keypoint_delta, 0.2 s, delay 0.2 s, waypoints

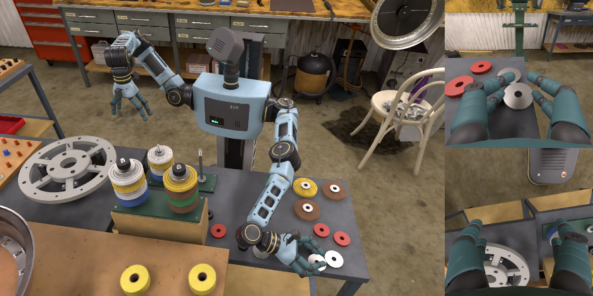R -342 625 898, 0 100 0, 96 0 -29, 112, tips 19 -66 131, 19 66 131, -19 66 131, -19 -66 131. L 286 803 405, 93 30 -19, -20 0 -98, 16, tips 19 19 128, 19 -13 127, -19 -31 131, -19 30 130. Base. Camera 1610, 0 67 74, 100 -1 0

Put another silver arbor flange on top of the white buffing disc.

R501500499499500501499500501 L501501499495501482503501520t500510503i500484505m500503501r500499501 B499499500
